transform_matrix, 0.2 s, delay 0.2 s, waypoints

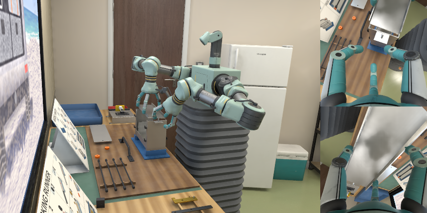R 411 2 242, 2 -5 -100, 100 0 2, 131, tips 0 -62 154, 66 45 144, -64 45 144. L 404 219 240, 22 -62 -75, -69 -64 33, 56, tips 0 36 146, 31 -18 146, -31 -18 147. Base. Camera 831 1426 611, -31 -92 -23, -95 31 4
right matrix: -0.003 1.000 0.025 0.411 0.999 0.004 -0.047 0.002 -0.047 0.025 -0.999 0.242; gripper: 0.131; thumb: 0.000 -0.062 0.154; index: 0.066 0.045 0.144; middle: -0.064 0.045 0.144
left matrix: 0.687 -0.693 0.217 0.404 -0.451 -0.641 -0.621 0.219 0.569 0.329 -0.754 0.240; gripper: 0.056; thumb: 0.000 0.036 0.146; index: 0.031 -0.018 0.146; middle: -0.031 -0.018 0.147
base: 0.000 0.000 0.000

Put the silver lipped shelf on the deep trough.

right matrix: -0.003 1.000 0.019 0.411 0.999 0.004 -0.043 0.001 -0.043 0.019 -0.999 0.236; gripper: 0.116; thumb: 0.000 -0.041 0.154; index: 0.066 0.036 0.146; middle: -0.062 0.034 0.147
left matrix: 0.686 -0.694 0.217 0.404 -0.451 -0.640 -0.622 0.219 0.571 0.329 -0.753 0.240; gripper: 0.057; thumb: 0.000 0.037 0.146
